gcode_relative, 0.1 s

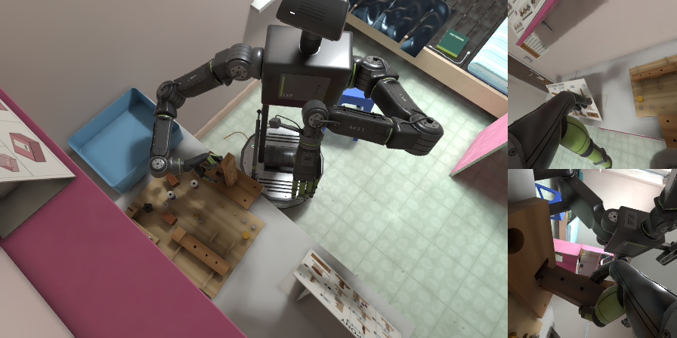R 362 -272 134, 36 84 -40, -86 47 19, 43, tips 18 17 124, 23 76 126, 7 75 125, -10 43 56, -22 41 51. L 426 -4 352, 0 0 -100, -100 0 0, 96, tips 15 12 123, 21 -106 124, 4 -106 125, -13 -107 122, -28 -104 102. Base. Camera 762 -107 1261, -36 -3 -93, -11 99 1

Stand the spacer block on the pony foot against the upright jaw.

T1 G91 G1 X-3.6 Y2.4 Z0.2 A-1.1 B-2.4 C0.0 S28.5
